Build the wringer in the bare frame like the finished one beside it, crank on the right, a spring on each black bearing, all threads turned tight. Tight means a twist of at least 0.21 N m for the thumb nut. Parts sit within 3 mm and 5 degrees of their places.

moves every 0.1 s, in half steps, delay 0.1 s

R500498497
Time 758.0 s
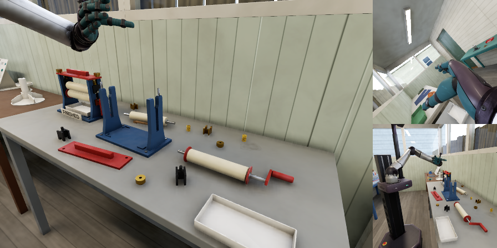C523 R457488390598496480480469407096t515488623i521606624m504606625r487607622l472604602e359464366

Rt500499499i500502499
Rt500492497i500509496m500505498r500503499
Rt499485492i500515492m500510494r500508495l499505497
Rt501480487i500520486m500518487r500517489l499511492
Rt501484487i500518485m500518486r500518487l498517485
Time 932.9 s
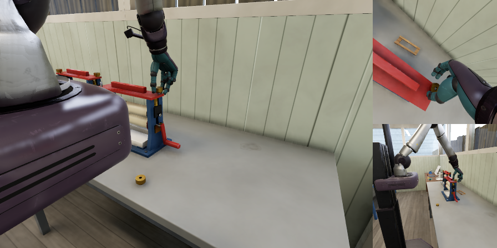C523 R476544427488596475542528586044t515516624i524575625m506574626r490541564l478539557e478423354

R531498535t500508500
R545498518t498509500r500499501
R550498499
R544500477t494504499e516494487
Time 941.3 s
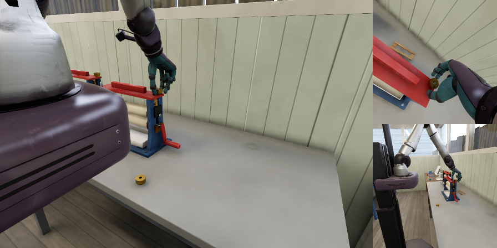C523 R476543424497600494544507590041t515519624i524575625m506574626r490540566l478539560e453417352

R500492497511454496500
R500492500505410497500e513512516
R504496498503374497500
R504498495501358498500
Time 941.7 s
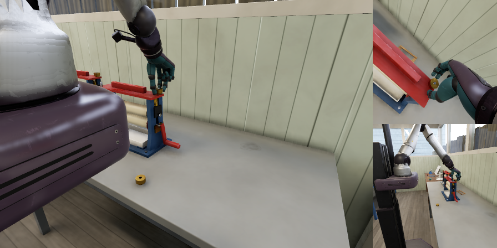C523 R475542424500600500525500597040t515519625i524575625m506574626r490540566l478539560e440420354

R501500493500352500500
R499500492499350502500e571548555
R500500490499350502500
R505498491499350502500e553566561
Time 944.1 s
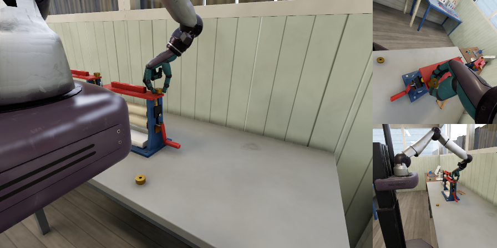C523 R476542423500600501400500497021t513528624i524564625m506565624r490539559l479540554e460438372

R500498500502632501500e469440449
R501498498502634501500t506521494r500501499l500501499
R501496498500634500500t507520494i498491497m499493498l500501499e450446447
R501496498500634500500t508520494i498492497m499494498r499501499
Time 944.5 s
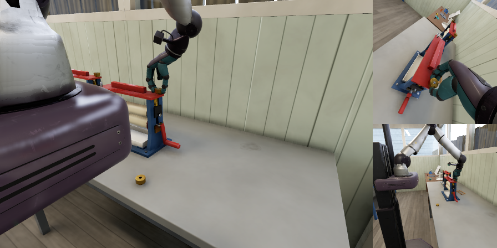C523 R476542424500600500423500564021t511528624i524563625m507564624r490541557l478541552e456428364

R501498498500634500500t509519495r499501499
R501498498500634500500t509518495i498493498r500502499e433468456
R504496498500634500500m500494498
R505496497501634498500t509518495
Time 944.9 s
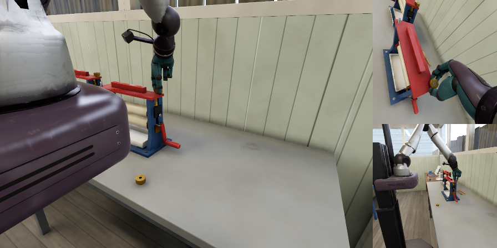C523 R475542424499600500486500599021t512527624i524562624m506565624r490542556l478542551e448421356

R501498496500634500500m500497499
R498498496498634499500
R495498496498616499500t514516496i498491497m500499500r499500500
R490496500500580500500t513513497i498492498e465514505
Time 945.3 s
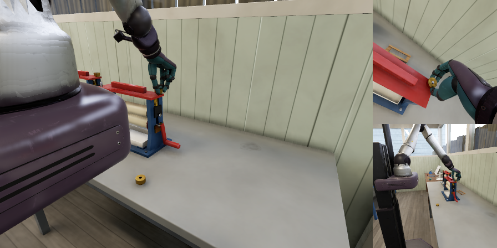C523 R477542423499600500557500582018t509530623i524564625m506561623r490543556l478542551e436421353

R489496504501546498500t507513497i499492498m500499500e475510505
R492496504t508511498i499492498e485506503
Rt507510498i499492498e495504503
Rt508509498m500499499
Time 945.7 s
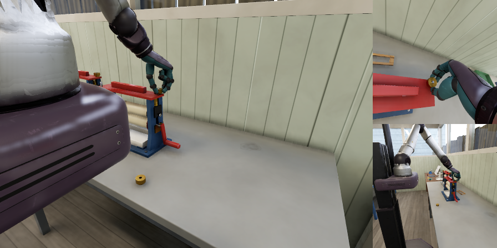C523 R477542423500600500582500558017t508531623i524565626m506561624r490543556l478542551e432422354

Rt508507499i498493498m501500500
Rt508506499i498494498m500501500
R495498503500502500500t508505500i498494499r500500501
R496498505500524500500l500500501
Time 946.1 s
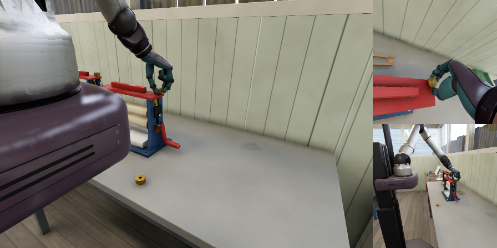C523 R477542423500600500583500556018t508531623i524565626m506562624r490543556l478542551e431422354

R497498503500544500500t507506499i499493498m500499500
R497498503502546501500e506510515
R499498502502534501500t507505499i499494498m501500500r500500501
Rr500499501l501499501
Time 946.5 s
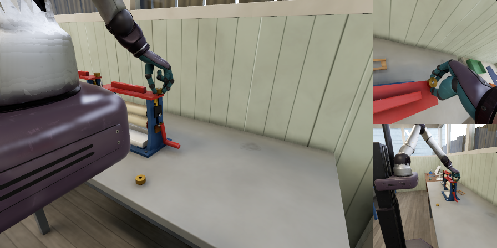C523 R476542423500600500592500540019t508530624i525565626m506563624r490543557l478542552e431423355

Rt508506499
Rt508508499i499494499m500499500
Rt508509498i498493498r500501499l500501499
hold
Rr500501498
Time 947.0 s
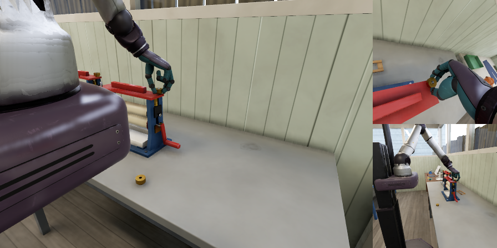C523 R477542422500600500595500532018t509530624i524565626m507562624r490542558l478541552e432424356

R498496506t504504500i500497500r500500499
Rt500500501i501500500r500499501l500499501
R498494506t500498500i500502500m500503500
Rt501496500i500504500m500505500
Rt503491500i500509500m500510501r500500502l501500502
Rt506491500i500507500m500510501r500498503
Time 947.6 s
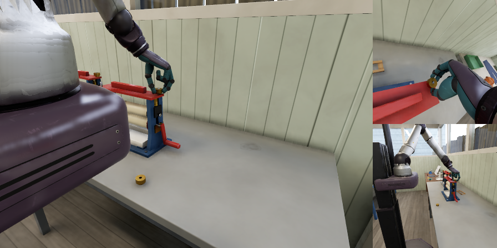C523 R476542423499600500595500532024t507527624i524568626m507565624r490542558l478541553e432423356

Rt506494500i500503499m500506500r500497504
Rt504498500m500502500r500498504l500500502
R500494497t502501500r500500502
R501474496r500500502
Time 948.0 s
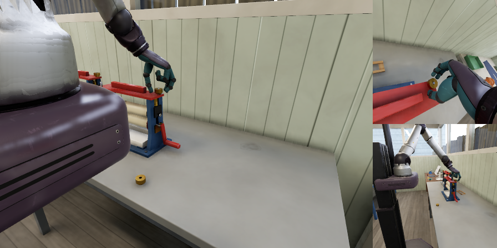C523 R476542424500600501594500533039t514519624i524573625m507573625r490539562l478541555e432423356

R502454494500498500500t500498500i500503500m500503500r500500502l500500502
R508446483500486500500t500497500
R513456472500474500500
R519474461500462500500r500501501l500500501
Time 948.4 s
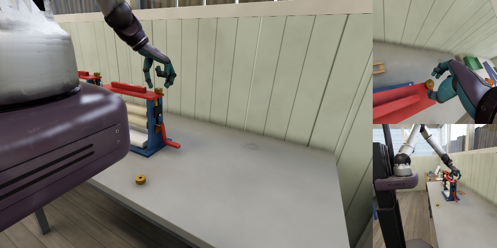C523 R476536423500600501594500535042t514519624i524575625m507576625r490539565l478541557e435420352

R521490455500456500500r500501501l501498502e511472460
R519504451500452500500
R516514449500450500500l501499501
R510526444500450500500
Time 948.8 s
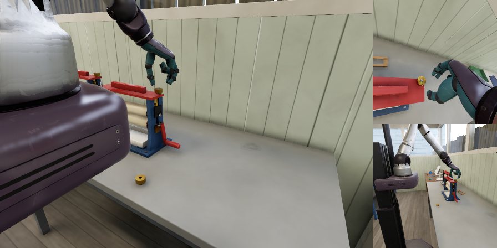C523 R479534417500600500584500555044t514517624i524576625m507576625r490540566l479539559e437415345

R504538441500452500500
R498548436500452500500e375566533
R493554438500452500500e361594547
R492556437500452500500e377608557
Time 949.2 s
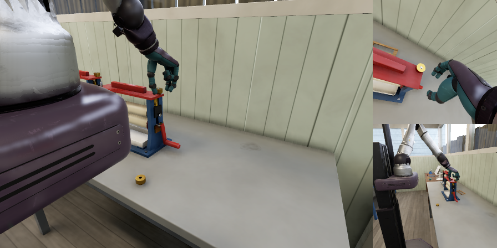C523 R481540408500600500566500575044t514517624i524576625m507576625r490540566l479539559e428418346

R491558438503450500500e407612564
R491564438503450500500
R488570439503450500500
R486572437502452501500
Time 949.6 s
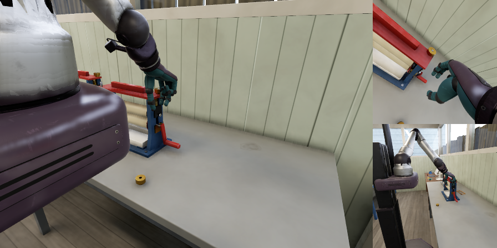C523 R479549398500600500543500590044t514517624i524576625m507576625r490540566l479539559e411435356

R484572438502452501500
R484570438502452501500
R482566439502450501500
R482564439502450501500
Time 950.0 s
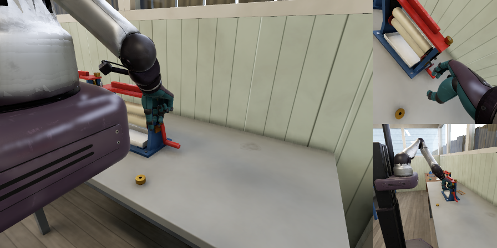C523 R476561389500600500517500598044t514517624i524576625m507576625r490540566l479539559e409453368

R483560442502450501500
R481556444500452500500
R482552446500452500500
R480548448500452500500
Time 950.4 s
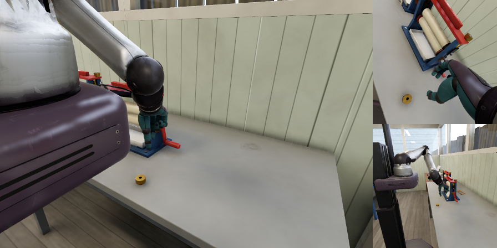C523 R473571380500600501490500599044t514517624i524576625m507576625r490540566l479539559e413469377

R482544449500452503500
R482538455500456503500
R485532462499460502500
R488522470500470500500
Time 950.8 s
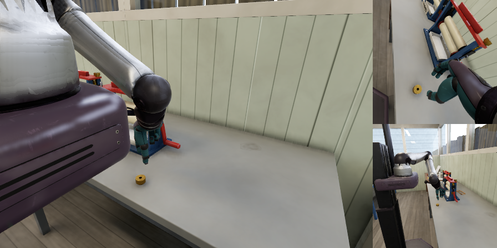C523 R470579372500600500464500593044t514517624i524576625m507576625r490540566l479539559e417482381

R492516478500478500500
R494510485500486500500
R498506490
R498502493500494500500e495514496
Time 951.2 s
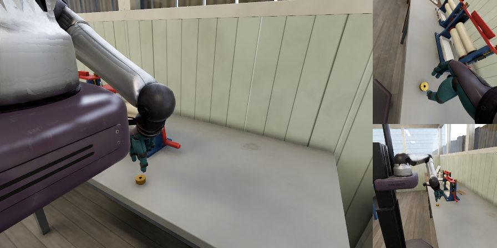C523 R468582369500600500451500587044t514517624i524576625m507576625r490540566l479539559e418489381

hold
hold
hold
hold
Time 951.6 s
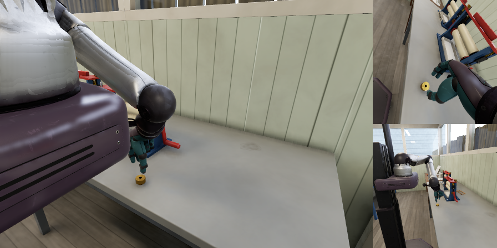C523 R468582368500600500448500586044t514517624i524576625m507576625r490540566l479539559e417490381

R501516496
R499534494t501504500i500496500m500496500
R499548494t501507500i499497500m500497500
R500552497t500504500i500497500m500496500
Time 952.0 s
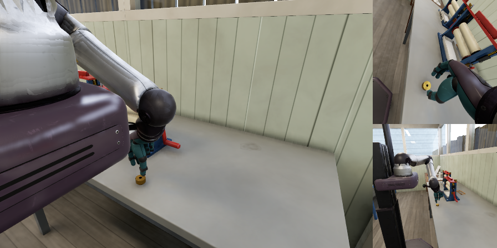C523 R468585368500600500448500586040t515519624i524574625m507574625r490540566l479539559e418492381

R500552497t501509499i499496500m499496500r500500499l500500499
R500548497t500499500i500501500m499500500r500500501l500500501
R500534497t500508498i500496499m500496499r500500499l500500499
Rt499496500i500501500m500501500r500500501l500500501
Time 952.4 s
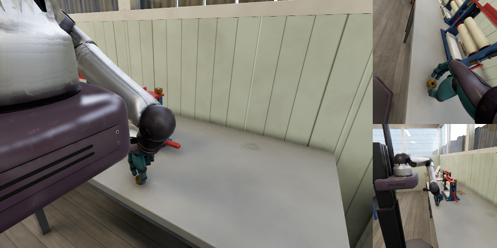C523 R468594368500600500448500586032t515525624i523572625m506572625r490540566l479539560e420497382

Rt499496501
Rm500502501
Rt500498501
Rt501505500i500496500m500496500
Rt501506500m500495500
